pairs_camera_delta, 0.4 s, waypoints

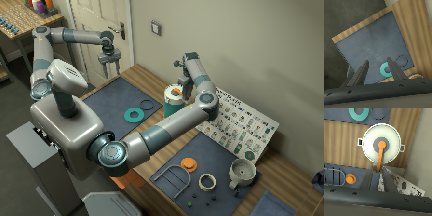R 142 -68 1590, -1 68 73, 69 -52 50, 30. L -309 -208 1734, -1 68 73, 88 -34 33, 64. Base. Camera 1393, 1 -68 -73

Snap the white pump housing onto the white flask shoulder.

R: position x=+1 y=-14 z=-17 rotation rx=+0.0 ry=+0.3 rz=+0.4 | L: position x=+0 y=+0 z=+0 rotation rx=+0.1 ry=+0.0 rz=+0.0 | base forward=+0 left=+0 turn_left=+0.0
